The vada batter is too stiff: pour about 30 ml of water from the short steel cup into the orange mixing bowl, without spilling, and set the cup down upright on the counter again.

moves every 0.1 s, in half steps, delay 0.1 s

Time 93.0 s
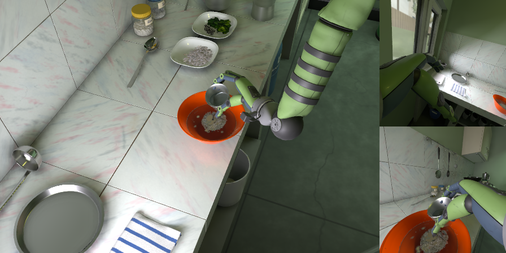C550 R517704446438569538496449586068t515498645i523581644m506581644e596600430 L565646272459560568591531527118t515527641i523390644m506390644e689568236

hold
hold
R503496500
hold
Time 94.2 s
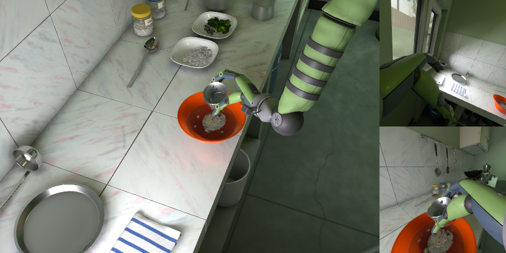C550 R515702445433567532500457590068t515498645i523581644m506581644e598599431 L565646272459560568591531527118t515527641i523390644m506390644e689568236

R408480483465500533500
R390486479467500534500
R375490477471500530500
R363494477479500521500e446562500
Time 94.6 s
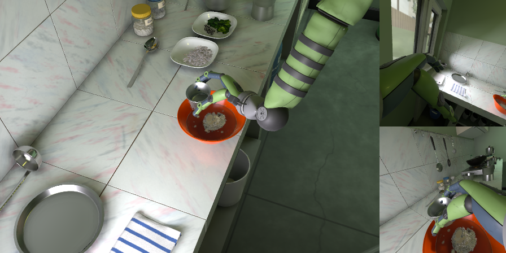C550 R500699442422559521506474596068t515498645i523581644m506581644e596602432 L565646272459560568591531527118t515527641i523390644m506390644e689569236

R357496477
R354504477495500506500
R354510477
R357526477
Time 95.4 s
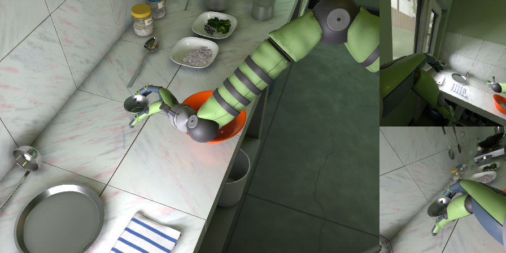C550 R456705435417554515508484598068t515498645i523581644m506581644e575627425 L565646272459560568591531528118t515527641i523390644m506390644e689569236

R457604491
R478588494
R491570498
R497548497
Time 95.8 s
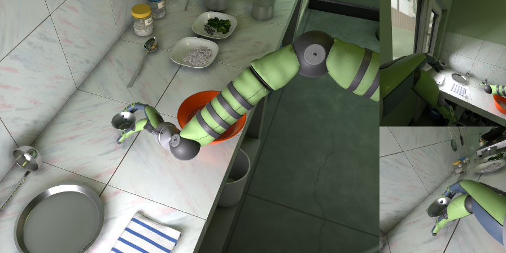C550 R447721434417554516508484598068t515498645i523581644m506581644e568644421 L565646272459560568591531527118t515527641i523390644m506390644e689569236

R501532499
R503518497
hold
hold
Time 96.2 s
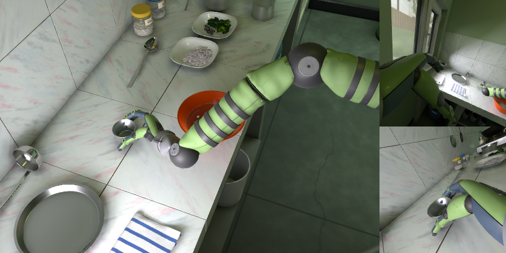C550 R446728434417553516508484598068t515498645i523581644m506581644e566650419 L565646272459560568591531527118t515527641i523390644m506390644e689569236

hold
hold
hold
Rt500509502
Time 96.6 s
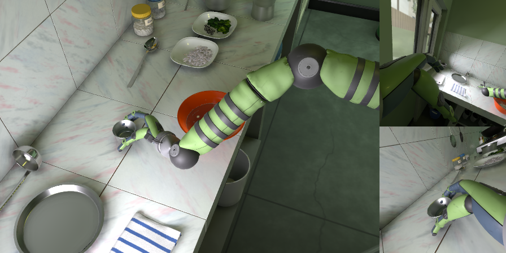C550 R446728434417553516508484598068t515498645i524581644m506581644e566650419 L565646272459560568591531527118t515527641i523390644m506390644e689569236

Rt500504501i500496500m500498500
Rt500499500i500501500m500501500
Ri500501500m500501500
Rt500498500i500502500m500502500
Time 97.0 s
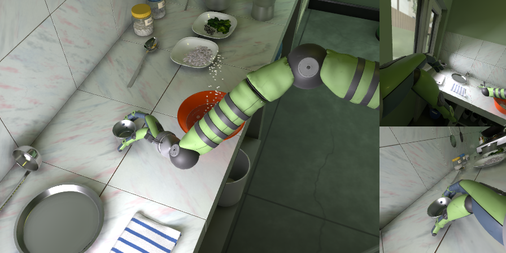C550 R446728434417553516508484598069t515497645i524582644m506581644e566650419 L565646272459560568591531527118t515527641i523390644m506390644e689569236

Ri500502500m500502500
Rt500496499i500504500m500504500
Rt500494498i500507500m500508500
Rt500496499i499505500m500506500
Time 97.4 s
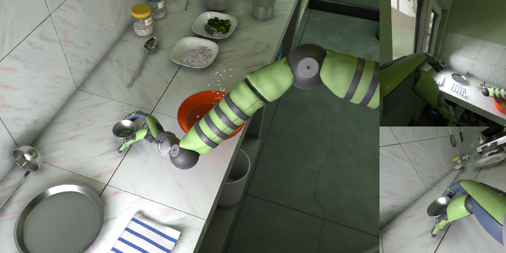C550 R446728434417553516508484598075t515495645i524585644m506584644e566650419 L565646272459560568591531527118t515527641i523390644m506390644e689569236

R510494498t500496499i499506500m500506500
R521490497t500499500
R544476496t500495502i500508500m500508500
R568460493t500492501i500502500m500502500
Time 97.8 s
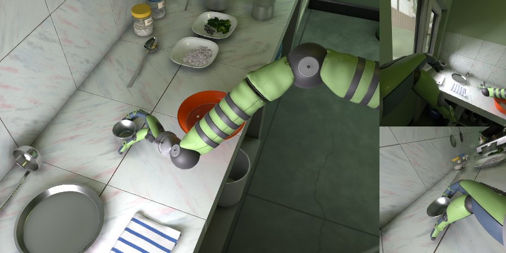C550 R447728434417553516508484598088t515490643i523592644m506592644e567649420 L565646272459560568591531527118t515527641i523390644m506390644e689569236

R589436494t500493498i500506499m500506499
R601416491t500490497i500509500m500509500e549392541
R604400491t500489496i500514500m500515500
R597394490m500511500
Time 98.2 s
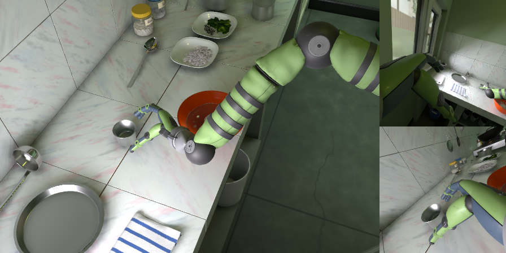C550 R458720433417553516508484598104t515481644i523600644m506600644e571637425 L565646272459560569591531527118t515527641i523390644m506390644e689569236

R579406493
R559426494
R537452498
hold
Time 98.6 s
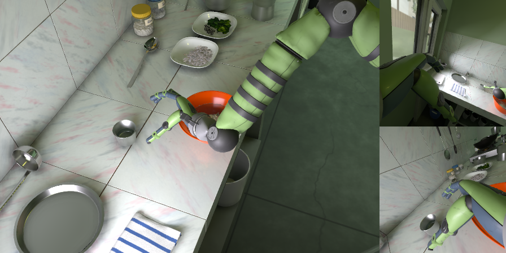C550 R471706432417553516508484598118t515472641i523610644m506610644e580620428 L565646272459560569591531527118t515527641i523390644m506390644e689569236

R510488498
hold
hold
hold
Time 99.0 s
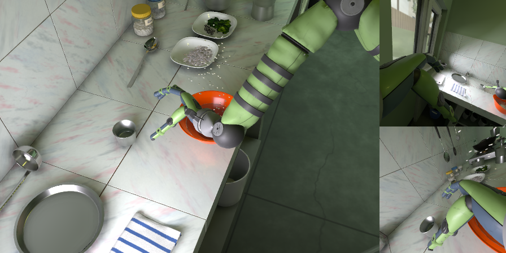C550 R474703432417553516508484598118t515472641i523610644m506610644e582617428 L565646272459560568591531527118t515527641i523390644m506390644e689569236

hold
hold
hold
hold
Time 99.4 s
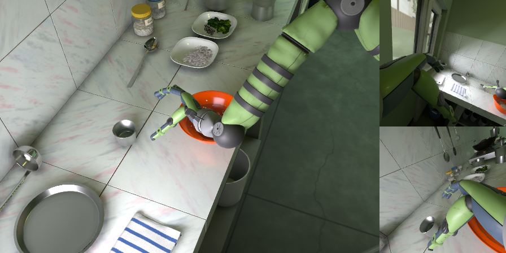C550 R474703432417553516508484598118t515472641i523610644m506610644e582617428 L565646272459560568591531527118t515527641i523390644m506390644e689569236

hold
hold
hold
hold
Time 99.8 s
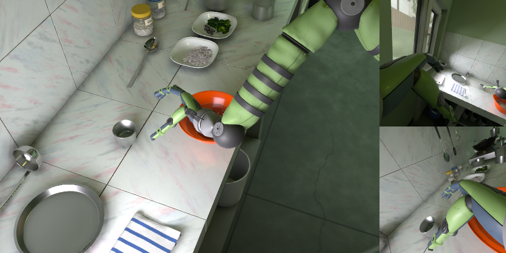C550 R474703431417553516508484598118t515472641i523610644m506610644e582617428 L565646272459560568591531527118t515527641i523390644m506390644e689569236

hold
hold
hold
hold
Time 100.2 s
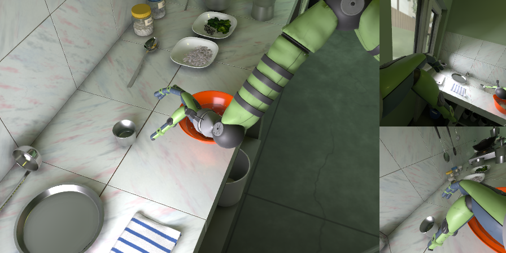C550 R474703432417553516508484598118t515472641i523610644m506610644e582617428 L565646272459560568591531527118t515527641i523390644m506390644e689569236

hold
hold
hold
hold
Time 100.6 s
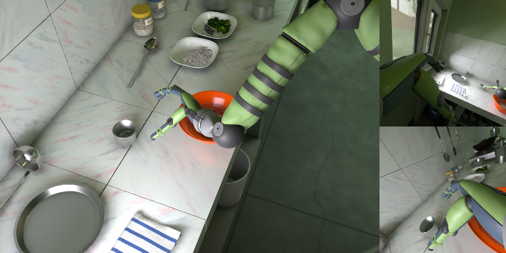C550 R474703431417553516508484598118t515472641i523610644m506610644e582617428 L565646272459560568591531527118t515527641i523390644m506390644e689569236

hold
hold
hold
hold
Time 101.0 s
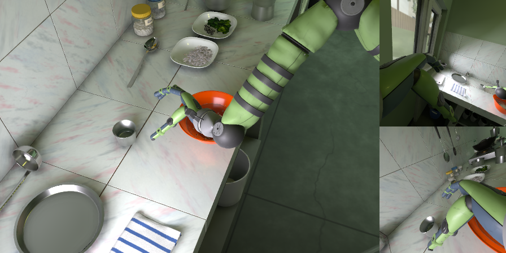C550 R474703431417553516508484598118t515472641i523610644m506610644e582617428 L565646272459560568591531527118t515527641i523390644m506390644e689569236

hold
hold
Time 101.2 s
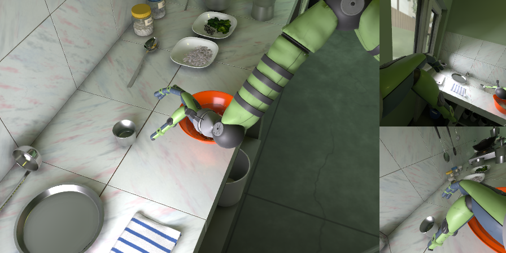C550 R474703431417553516508484598118t515472641i523610644m506610644e582617428 L565646272459560568591531527118t515527641i523390644m506390644e689569236

hold
hold
hold
hold
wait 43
done
